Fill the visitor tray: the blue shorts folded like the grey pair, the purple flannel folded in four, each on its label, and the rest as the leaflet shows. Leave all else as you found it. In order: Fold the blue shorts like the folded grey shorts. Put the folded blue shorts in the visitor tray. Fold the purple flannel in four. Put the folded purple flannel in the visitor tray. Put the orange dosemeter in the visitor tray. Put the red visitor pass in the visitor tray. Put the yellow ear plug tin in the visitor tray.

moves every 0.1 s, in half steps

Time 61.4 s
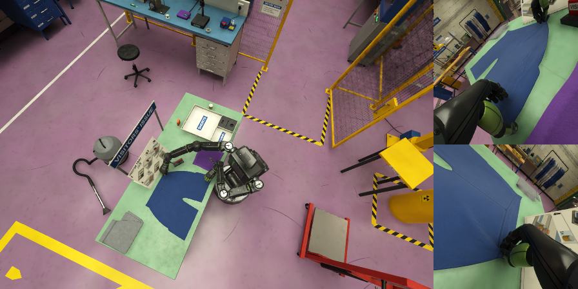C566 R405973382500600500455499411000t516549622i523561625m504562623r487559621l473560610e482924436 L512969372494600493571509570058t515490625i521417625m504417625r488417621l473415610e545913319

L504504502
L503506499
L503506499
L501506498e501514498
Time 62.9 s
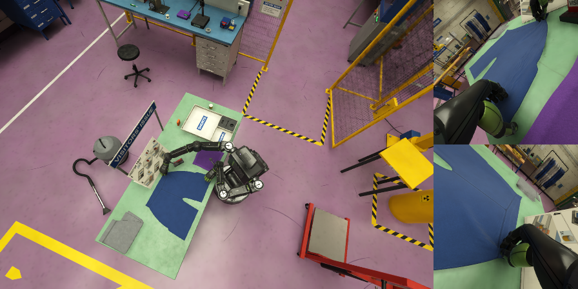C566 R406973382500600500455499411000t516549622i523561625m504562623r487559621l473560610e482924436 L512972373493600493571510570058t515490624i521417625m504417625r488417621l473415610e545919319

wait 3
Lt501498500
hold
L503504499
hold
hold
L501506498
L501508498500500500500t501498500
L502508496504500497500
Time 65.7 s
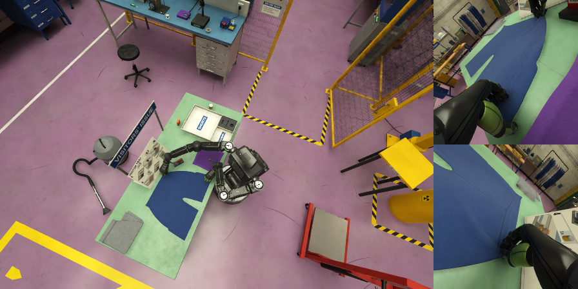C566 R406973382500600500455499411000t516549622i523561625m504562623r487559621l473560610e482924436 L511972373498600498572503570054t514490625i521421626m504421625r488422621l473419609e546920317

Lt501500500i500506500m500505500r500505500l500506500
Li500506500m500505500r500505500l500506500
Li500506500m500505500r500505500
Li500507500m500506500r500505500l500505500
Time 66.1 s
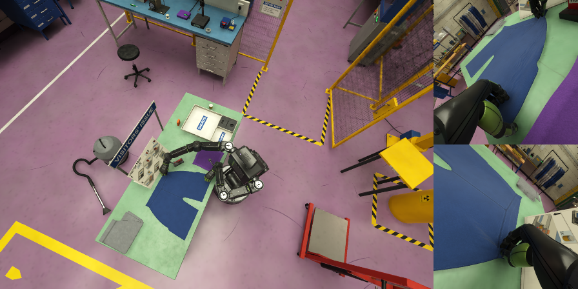C566 R406973382500600500455500411000t516549622i523561625m504562623r487559621l473560610e482924436 L511972372497600498571504570051t514491625i521426626m504425626r488429621l473426609e546920317

Li500508500m500506500r500505500l500505500
Li500508500m500506500r500505500l500505500
Li499509499m500506500r500505500l500505500
L506510501i499504499m500506500r500505500l500505500
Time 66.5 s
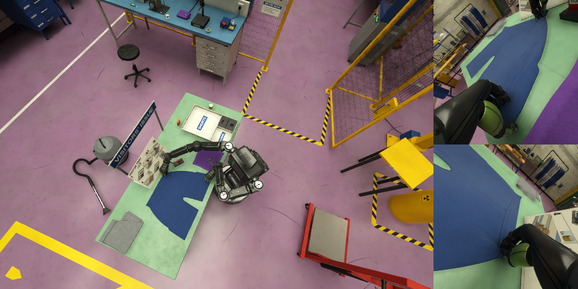C566 R406973382500600500455500411000t516549622i523561625m504562623r487559621l473560610e482924436 L511972372496600497571505570046t514491625i522431627m504430626r488435621l473432609e546920317

Lm500507499r500505500l500505500
Lm500507499r500505500l500505500
Lt501490500i500506499m500503499r500501500l500503500
Lt502474496i500514496m500506497
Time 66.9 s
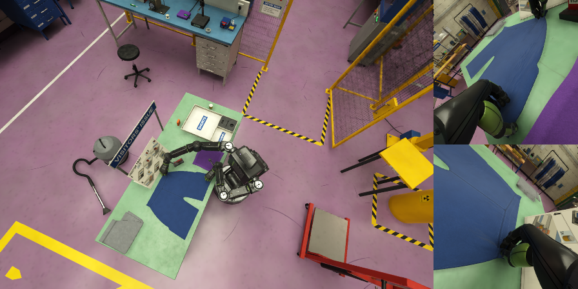C566 R406973382500600500455500411000t516549622i523561625m504562623r487559621l473560610e482924436 L511972372497600497572504570042t514490625i521433626m504434626r488441621l473438609e546920317

Lt503460490i499521493m500510496r499500500l500501500
Lt504459487i499521492m500512496r500503500l500503500
Li499515495m500511497r500506500l500506500
L504504500i499514496m500510499r500507500l500507500
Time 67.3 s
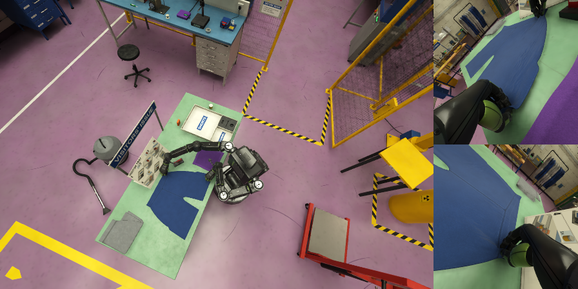C566 R406973382500600500455500411000t516549622i523561625m504562623r487559621l473560610e482924436 L511973372497600497571504570002t517463620i520448622m504444622r488443622l472441609e546920317

Lt502480491i499515495m500509498r500506500l500506500
Lt503477490i500517494m501510498r500507500l500506500
Lt504475489i502518493m501509497r500506500l500505500
Lt504473488i502519493m501510497l500504500
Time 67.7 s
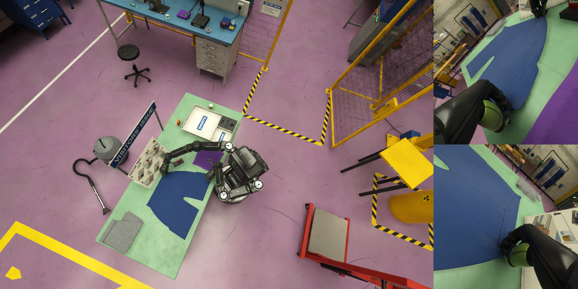C566 R406973382500600500455500411000t516549622i523561625m504562623r487559621l473560610e482924436 L511973372497600497571504570000t517465622i521450624m505449623r487451622l472449609e546920317

Lt502471487i498520492m500511496
Lt502470486i498520491m500511496
Lt503468485i498521490m501511496
Lt503467485i498521489m502510496
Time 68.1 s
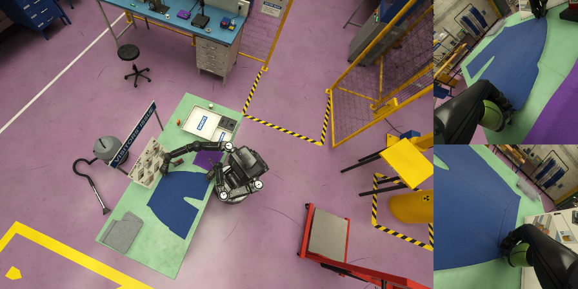C566 R406973382500600500455500411000t516549622i523561625m504562623r487559621l473560610e482924436 L511973372497600497571504570000t517466623i520452625m503453624r487453622l472451609e546920317

Lt503466484m502510496
Lm500510495
Lt503465484m500511495
hold
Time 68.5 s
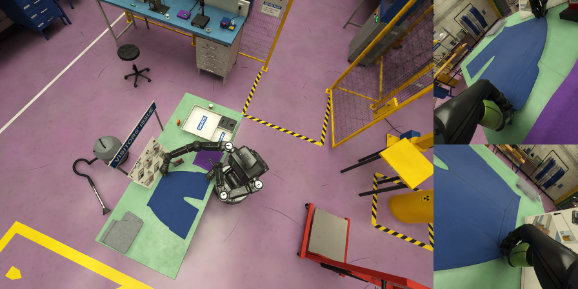C566 R406973382500600500455500411000t516549622i523561625m504562623r487559621l473560610e482924436 L511973372497600497571504570000t517466623i521452625m504453625r487453622l472451609e546920317

L506508501t503465483
R502498501 L506498501t503465483
R503494499 L505486498
R503488499500502500500 L504468497501500498500
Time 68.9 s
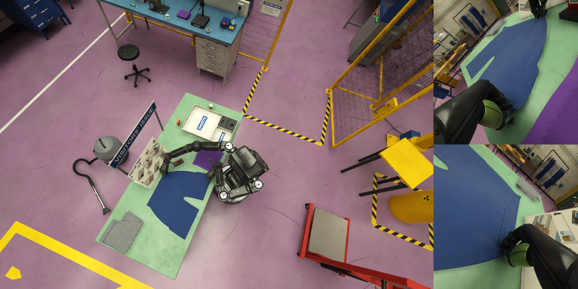C566 R406973382500600500455500411000t516549622i523561625m504562623r487559621l473560610e482924436 L511971372498600497572504570000t517465624i521451625m503454625r487453622l472451609e546919317

R504482497 L503454495
R504480497499502502500 L501450494502500496500e499458493
R504480495 L500452491e499444493
R503482495499502502500 L500452491503500499500e503442488
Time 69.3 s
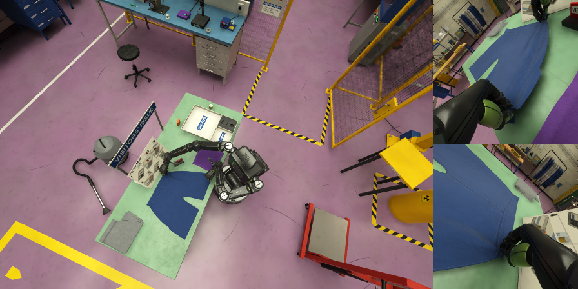C566 R406970382499600500454499411000t516549622i523561626m504562623r487559621l473560610e482923438 L511962371499600498571502570000t517465624i521451625m503455625r487453622l472451609e546911315

R503480495 L501452489503500499500e505440494
R503482495500502500500 L499454488501500498500e508436493
R504482495500502500500 L497452488501500498500e511440492
R503478495499502502500 L495452487501498498500e512440493
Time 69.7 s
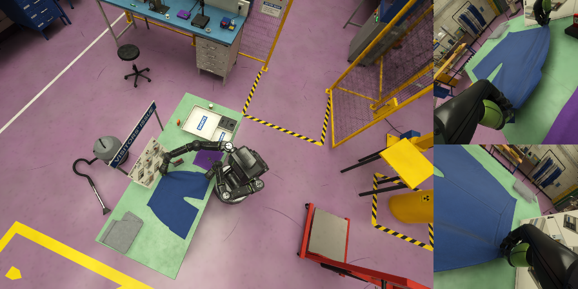C566 R406966380499600499452499412000t516549622i523561626m504562623r487559621l473560610e482922437 L510952369500600500572500570000t517465624i521451625m503455625r487453622l472451609e548898313

R503484495499502502500 L495456482e515440496
R502482492500504500500 L494456481500498500500e519442494
R503484493500504500500 L493456479500498500500e519448494
R503482493 L493458477500496500500e517460493
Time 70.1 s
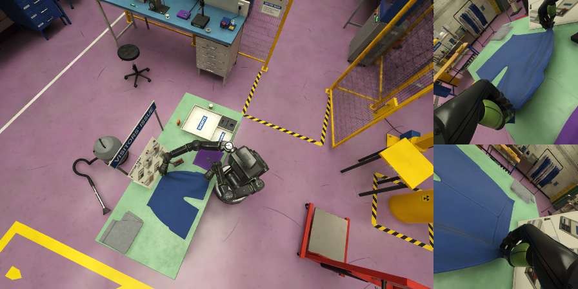C566 R405963379499600499450499413000t516549622i523561626m504562623r487559621l473560610e481921437 L508943365501600500570500571000t517465624i521451625m503455625r487453622l472451609e552886311

R503482495497502501500 L490460475e518462491
R502482492 L490460475500498500500e521460494
R502482492499502502500 L488460474500498500500e520466492
R504484491499502502500 L489462472500496500500
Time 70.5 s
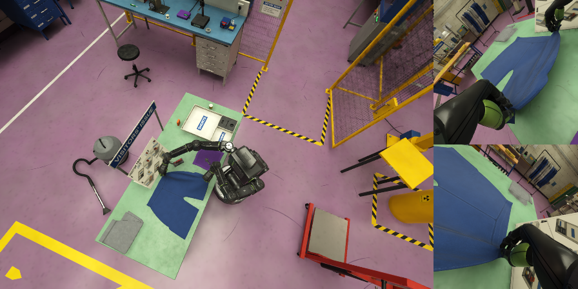C566 R405960377498600498449497414000t515550622i523561626m504563623r487559621l473560610e481920437 L505935360501600500569500572000t517465624i521451625m503455625r487453622l472451609e556878309

R503484493 L487462472
R502484492499502502500 L488464470500496500500
R503482490499504502500 L486466469500496500500
R503484490 L487470467500496500500
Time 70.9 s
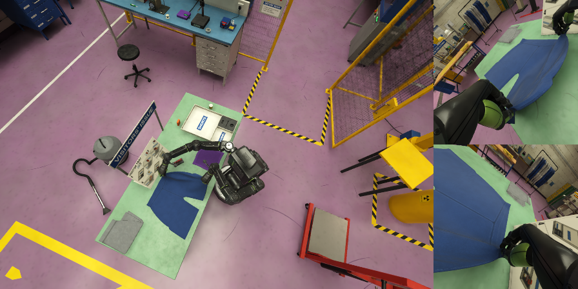C566 R405957376497600497448496415000t515551622i523561626m504563623r487559621l473560610e481919436 L502927353501600500567499574000t518465624i521451625m503455625r487453622l472451609e559875306

R503484490498502499500 L487470467499496502500
R503484490498502499500 L487472467499496502500
R502486492 L488476470500496500500
R503490495499502502500 L492482476
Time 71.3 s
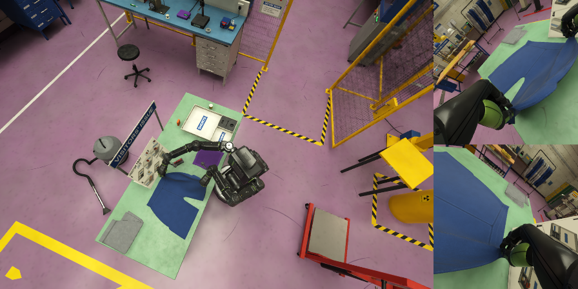C566 R405954374498600496447496416000t515551622i523561626m504563623r487559621l473560610e481917435 L499922346501600500565499576000t518465624i521451625m503455625r487453622l472451609e561874304

R504492495 L495488482500498500500
L498492490
R503494499
hold
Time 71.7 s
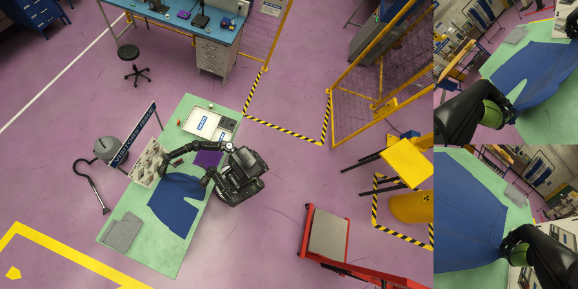C566 R405954373497600496446495416000t515551622i523561626m504563623r487559621l473560610e481917435 L498921344501600500564499577000t518465624i521451625m503455625r487453622l472451609e561874303

hold
hold
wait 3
B504504499
B510510496
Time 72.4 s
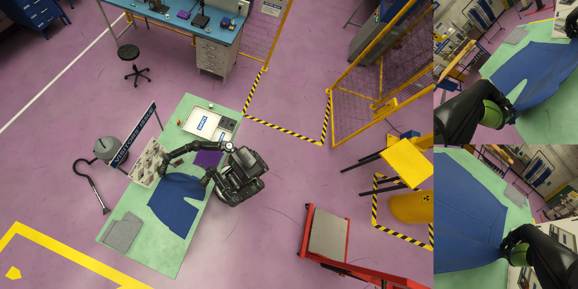C566 R405953373497600496446495416000t515551622i523561626m504563623r487559621l473560610e481917434 L497920344501600500564500577000t518465624i521451625m503455625r487453622l472451609e561874302

B517517493
B525524491
B532531489
B537536487
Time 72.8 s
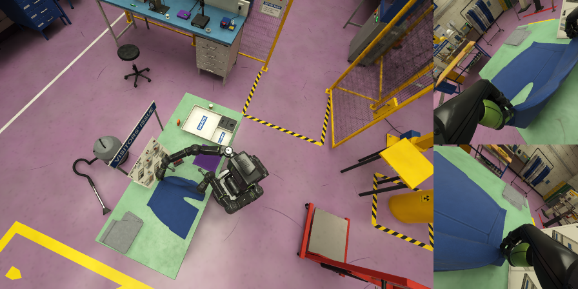C566 R401954362497600496443495418000t515551622i523561626m504563623r487559621l473560610e479917423 L493921330501600500566499575000t518465624i521451625m503455625r487453622l472451609e556874289

B541540485
B545542484
B548545483
B549547482
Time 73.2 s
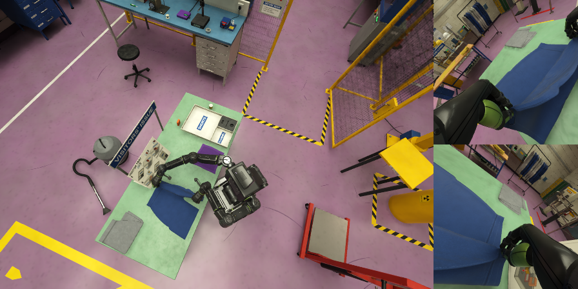C566 R393954346497600496439495421000t515551622i523561626m504563623r487559621l473560610e475917403 L484921309501600500570499572000t518465624i521451625m503455625r487453622l472451609e545874266

B549548482
B549547482
B548545483
L503498499 B544542484
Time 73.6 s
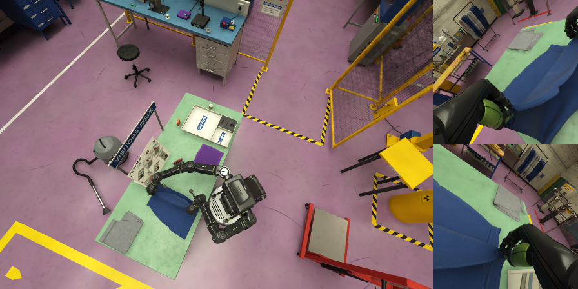C566 R385954328497600497435495424000t515551622i523561626m504563623r487559621l473560610e469917382 L473921287501600500574499568000t518465624i521451625m503455625r487453622l472451609e532874241

B539538486
B535534487
B529528490
B523522492
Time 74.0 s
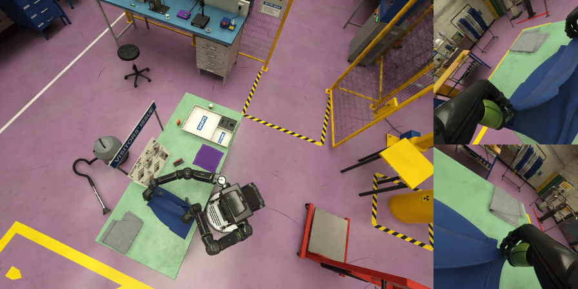C566 R379954316496600497433495426000t515551622i523561626m504563623r487559621l473560610e465917366 L465921272501600500576499565000t518465624i521451625m503455625r487453622l472451609e522874223

B515515494
B508508497
hold
hold
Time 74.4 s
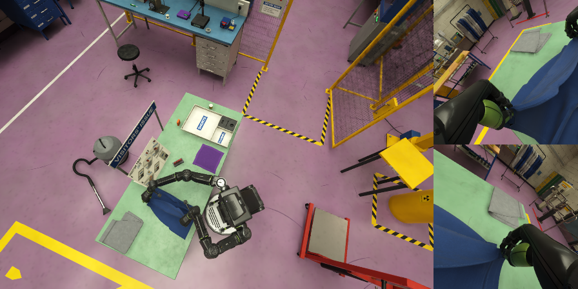C566 R377954314496600497432495427000t515551622i523561626m504563623r487559621l473560610e463917362 L464921269501600500576499565000t518465624i521451625m503455625r487453622l472451609e519874218

hold
hold
hold
hold
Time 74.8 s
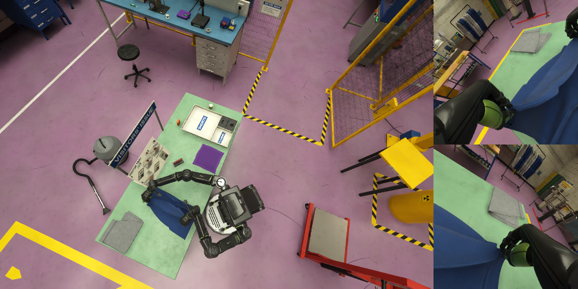C566 R377954314497600497432495427000t515551622i523561626m504563623r487559621l473560610e463917361 L464921269501600500576499565000t518465624i521451625m503455625r487453622l472451609e519874218

hold
hold
hold
hold
L502498496
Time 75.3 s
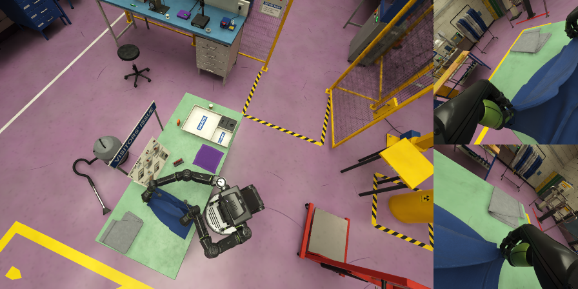C566 R377954314496600496432495427000t515551622i523561626m504563623r487559621l473560610e463917362 L464921269501600500576499565000t518465624i521451625m503455625r487453622l472451609e519874218

hold
R504496500 L505494503
R508492506 L510488512
R511488514500498500500 L515480523e507474523
